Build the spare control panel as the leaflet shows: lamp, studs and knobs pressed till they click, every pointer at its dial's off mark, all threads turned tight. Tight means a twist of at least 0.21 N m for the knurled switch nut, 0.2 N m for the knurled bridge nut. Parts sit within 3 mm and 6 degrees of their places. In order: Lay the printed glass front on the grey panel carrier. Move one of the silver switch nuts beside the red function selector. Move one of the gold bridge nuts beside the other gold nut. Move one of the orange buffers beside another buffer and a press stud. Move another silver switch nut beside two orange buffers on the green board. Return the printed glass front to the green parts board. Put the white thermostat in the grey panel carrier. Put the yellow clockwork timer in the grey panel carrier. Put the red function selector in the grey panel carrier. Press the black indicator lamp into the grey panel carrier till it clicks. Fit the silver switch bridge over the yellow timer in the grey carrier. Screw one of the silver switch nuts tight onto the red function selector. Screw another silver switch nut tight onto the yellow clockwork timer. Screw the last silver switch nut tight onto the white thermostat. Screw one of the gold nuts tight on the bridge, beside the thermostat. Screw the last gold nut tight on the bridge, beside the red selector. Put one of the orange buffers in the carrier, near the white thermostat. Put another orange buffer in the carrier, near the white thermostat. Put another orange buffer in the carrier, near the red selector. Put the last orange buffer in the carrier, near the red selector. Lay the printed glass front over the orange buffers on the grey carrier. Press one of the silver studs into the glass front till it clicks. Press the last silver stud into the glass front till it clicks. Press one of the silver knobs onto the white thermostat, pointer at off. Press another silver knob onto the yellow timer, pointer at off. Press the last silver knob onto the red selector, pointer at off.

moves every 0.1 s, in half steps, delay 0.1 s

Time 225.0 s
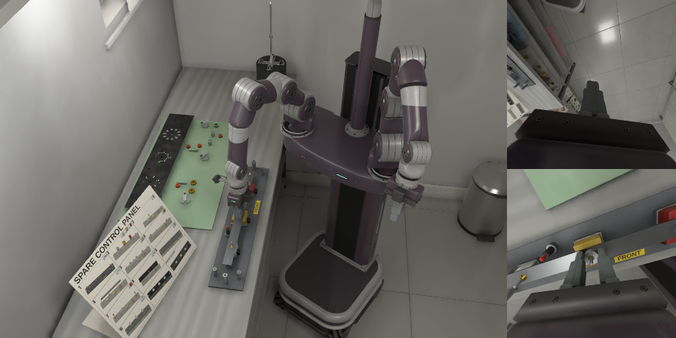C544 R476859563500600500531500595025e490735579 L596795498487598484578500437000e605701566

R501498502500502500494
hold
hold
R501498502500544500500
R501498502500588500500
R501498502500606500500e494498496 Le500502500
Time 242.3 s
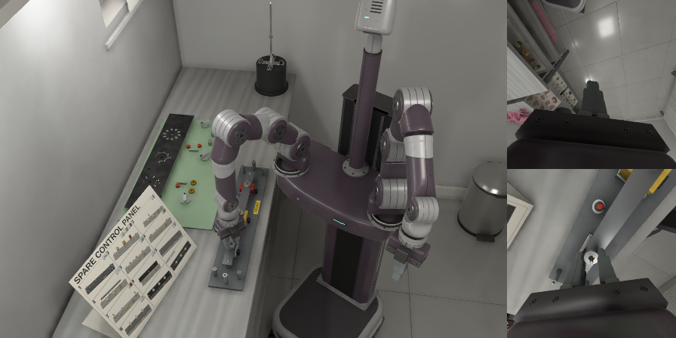C544 R469858525500600499594500533025e477731533 L588795447487598484578500437000e596701515

R499498498502616499500
R499498498502616499500
R499498498502616499500
R499498498502616499500
R497498499500616500500
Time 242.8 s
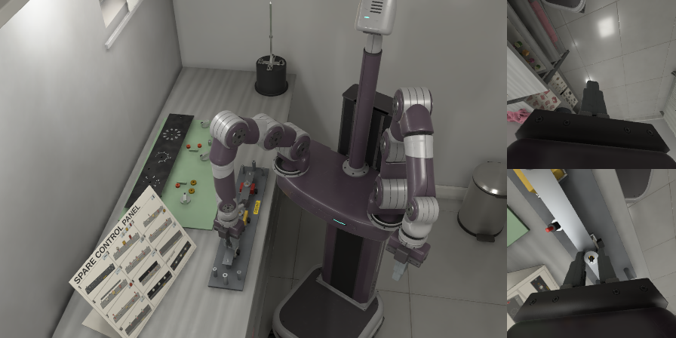C544 R469858525500600500575500434025e475731532 L588795447487598484578500437000e596701515

R498498501500616500500
R498498501500616500500
R498498501501616502500
R498498501501616502500
R498498501500616500500
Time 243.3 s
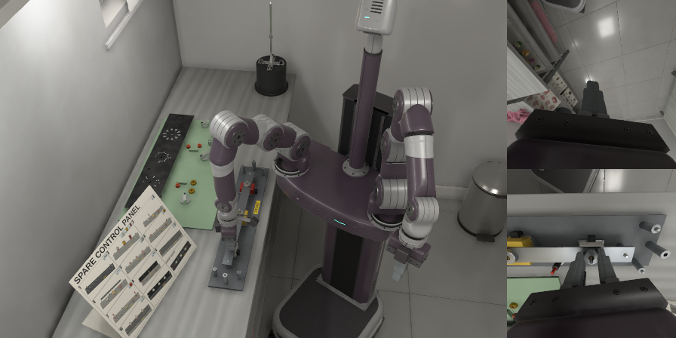C544 R469858526500600500479500402025e475731532 L588795447487598484578500437000e596701515

R498498501500616500500
R500498500502616499500
R500498500503616501500
R500498500501616502500
R500498500500616500500
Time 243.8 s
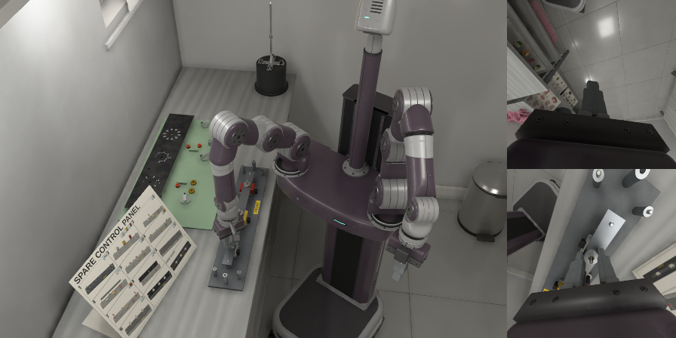C544 R469858526500600500404500471025e475731532 L588795447487598484578500437000e596701515

R500498500500614500500
R500498500500608500500
R500498500500570500500
hold
hold
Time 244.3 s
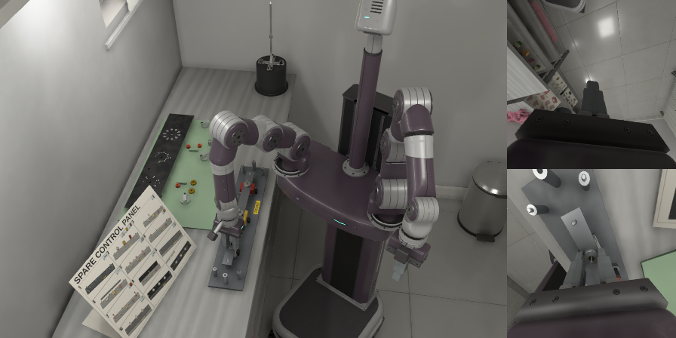C544 R469858526500600500409500542025e475731532 L588795447487598484578500437000e596701515

hold
R501498502500500500500
hold
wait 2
R500498500500498500510
hold
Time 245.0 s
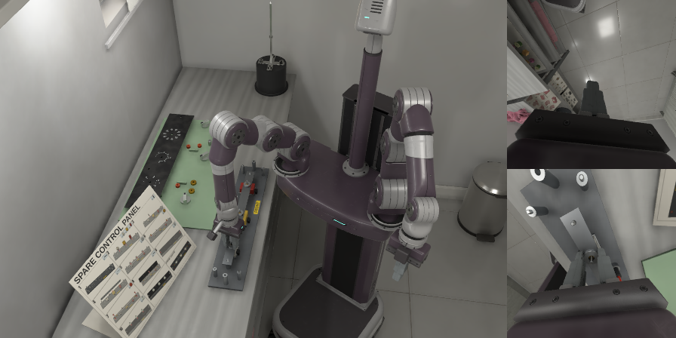C544 R469858526500600500410500543025e475731532 L588795447487598484578500437000e596701515

hold
hold
R503500501500482500500
R503500501500438500500
R502498499498400501500
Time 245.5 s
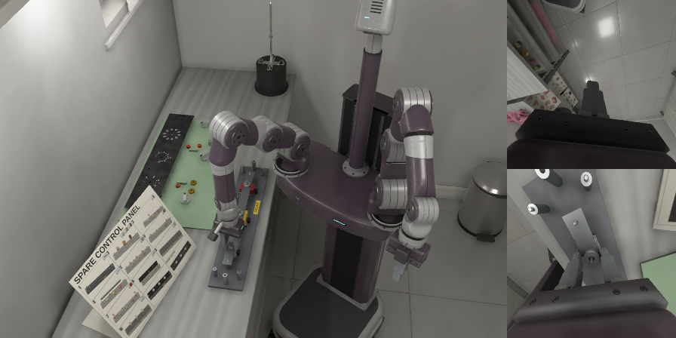C544 R469858526500600500403500525035e475732532 L588795447487598484578500437000e596701515

R500498500498384501500
R501498502500384500500
R501500502500384500500
R503500501499384498500
R503498501499384498500
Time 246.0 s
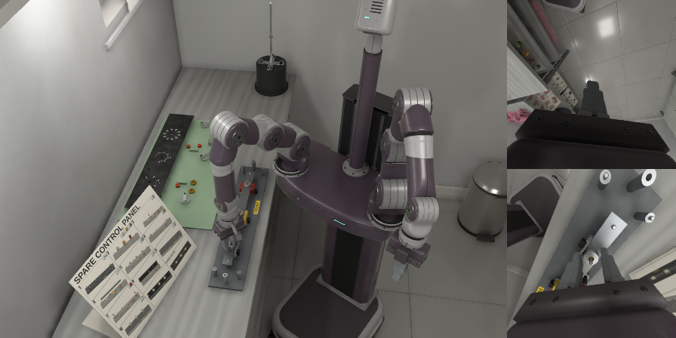C544 R469858525500600500431500428035e475732532 L588795447487598484578500437000e596701515

R501498502500384500500
R501500502500386500500
R503500501500384500500
R503498503500384500500
R501498504499384498500
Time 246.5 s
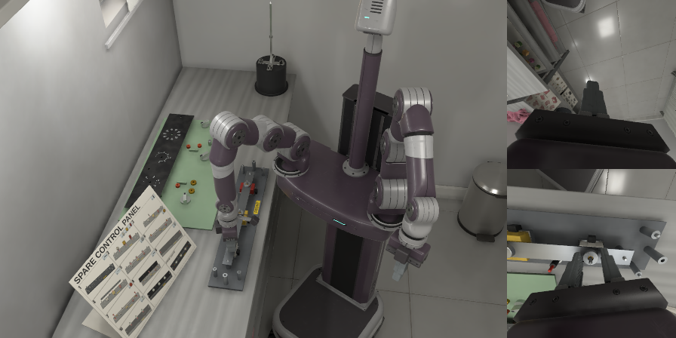C544 R469858525500600500529500404035e476731532 L588795447487598484578500437000e596701515

R501500502499386498500
R501500502500386500500
R501500502498384501500
R503498501498384501500
R503498501500384500500
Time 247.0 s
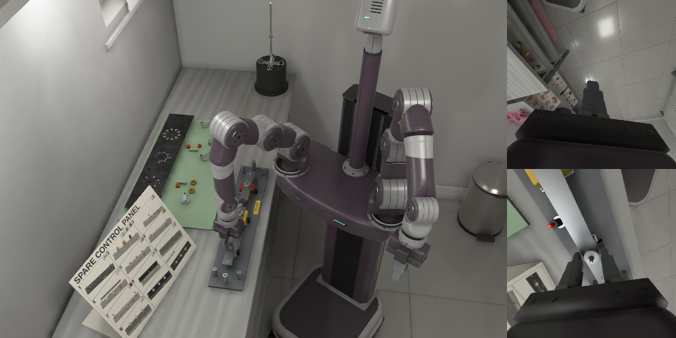C544 R469858525500600500598500478035e476731532 L588795447487598484578500437000e596701515

R503500503500386500500
R501500504500386500500e505502507 Le500498500
R501498502500384500500
R500498500499384498500
R500498500499384498500e501500504 Le500498500
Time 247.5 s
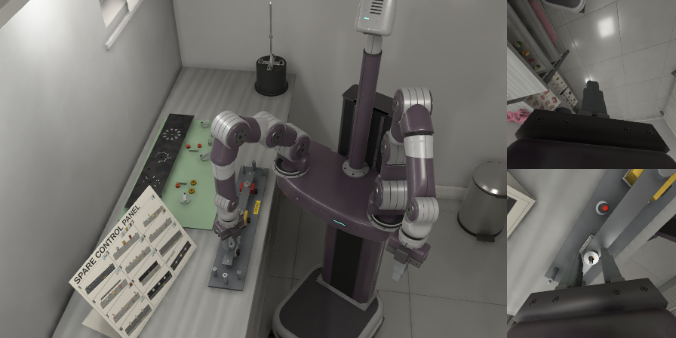C544 R469858525500600500567500574035e476732532 L588795447487598484578500437000e596701515

R500498500499386498500
R500496500497384499500
R501498502497382499500e502500506 Le500498500
R501500502499400498485
R501498502499444498500
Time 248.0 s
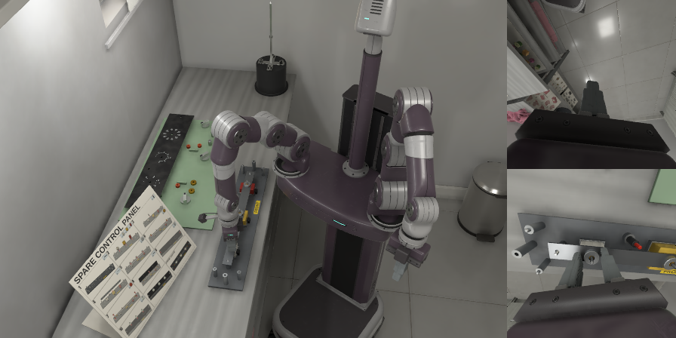C544 R469858525500600500473500596026e477732533 L588795447487598484578500437000e596701515

hold
hold
R501498502498518501500
R500498500498562501494
R500498500500600500500
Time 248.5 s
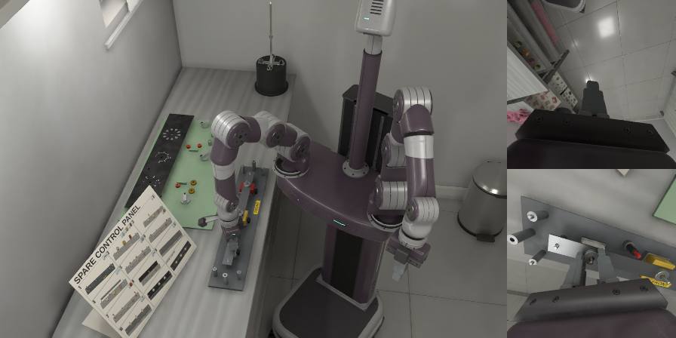C544 R469858525500600500483500599025e476732533 L588795447487598484578500437000e596701515

R500498500500614500500
R500498500500616500500
R500498500500616500500
R500498500501616502500
R500498500503616501500
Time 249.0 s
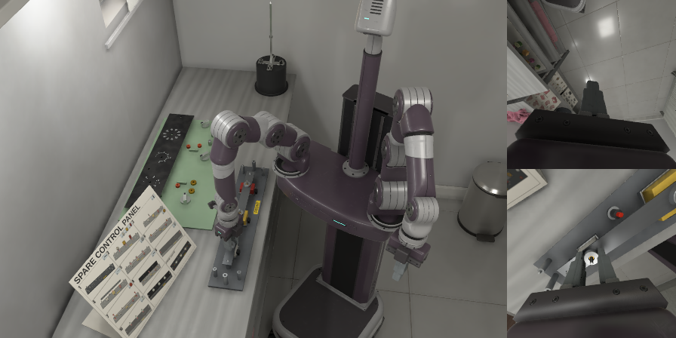C544 R469858526500600500577500564025e476732533 L588795447487598484578500437000e596701515

R500498500502616499500
R500498500502616499500
R500498500501616502500
R500498500501614502500
R500498500500614500500
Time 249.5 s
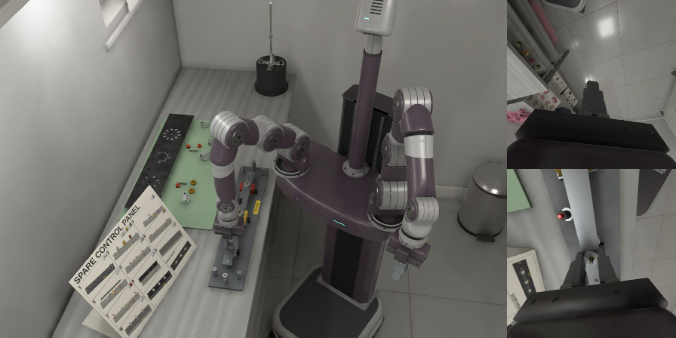C544 R469858526500600500593500464025e476732532 L588795447487598484578500437000e596701515

R500498500500616500500
R500498500500616500500
R500498500500616500500
R500498500500616500500
R500498500500616500500
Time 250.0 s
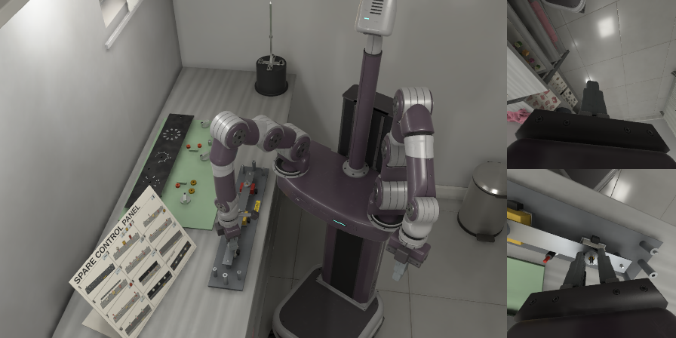C544 R469858526500600500514500401025e476732532 L588795447487598484578500437000e596701515

R500498500500614500500
R500498500500614500500
R500498500500616500500
R500498500500616500500
R500498500500616500500
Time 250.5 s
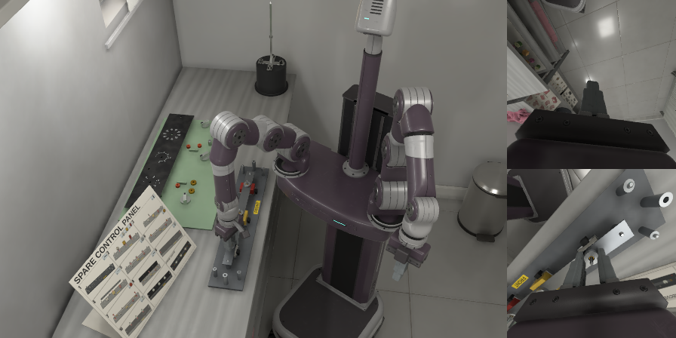C544 R469858526500600500421500439025e475732532 L588795447487598484578500437000e596701515

R500498500500616500500
R500498500500616500500
R500498500500614500500
R500498500500598500500
R500498500500556500500
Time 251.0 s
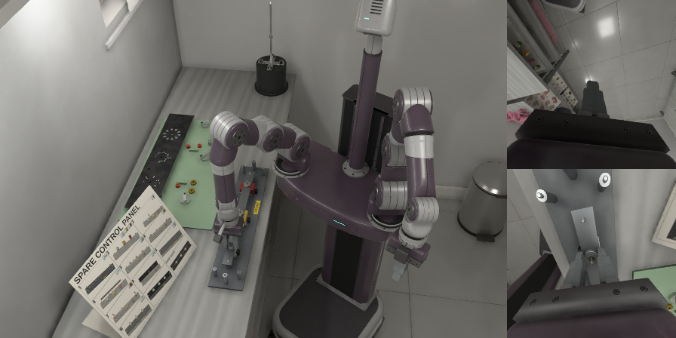C544 R469858526500600500406500535025e475732532 L588795447487598484578500437000e596701515

hold
hold
R502498499500498500510
hold
hold
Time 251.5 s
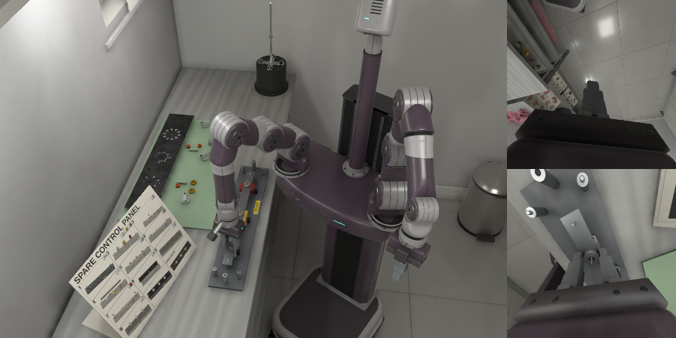C544 R469858525500600500409500542035e476732532 L588795447487598484578500437000e596701515

hold
R501498502500496500500
R501498502500462500500
R501500502500418500500
R501500502499390498500
